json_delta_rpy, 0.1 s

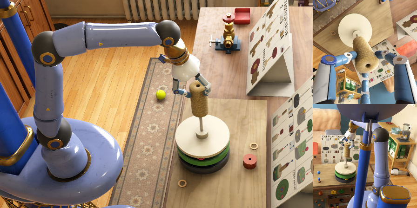R 466 221 348, 23 16 -96, 74 61 28, 50, tips 0 -30 145, 29 18 146, -29 18 146. Base. Camera 796 -711 1311, -32 62 -71, 93 33 -13

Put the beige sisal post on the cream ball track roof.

{"arm": {"position": {"x": 0.1, "y": 0.0, "z": -13.9}, "grip": 0.24}}
